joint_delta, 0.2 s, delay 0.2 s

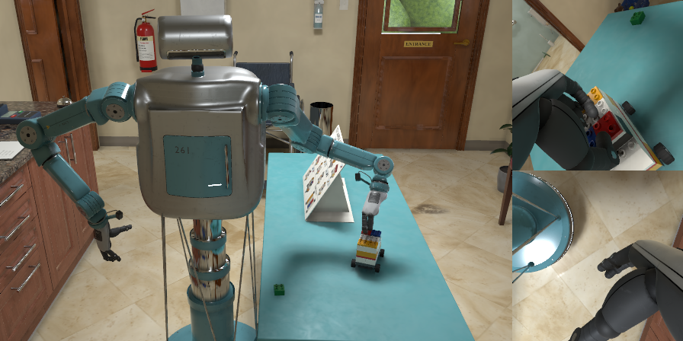R joints -14 74 -61 117 -138 46 -96, -3 -303 766, -73 41 -55, 45 -33 -83, 96, tips 15 -12 123, 21 106 124, 4 106 125. L joints -48 13 67 86 91 -80 -98, -9 543 832, 0 0 -100, -94 35 0, 13, tips 18 -27 106, 18 -66 108, 7 -44 69. Torso joints 391. Base. Camera 1492 240 1707, -91 -4 -40, -5 100 0

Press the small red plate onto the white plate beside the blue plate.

R500500500499500499500500t500500500i500500500m500500500 L485498513521510490514501t500500500i499499500m500500505 B500500500
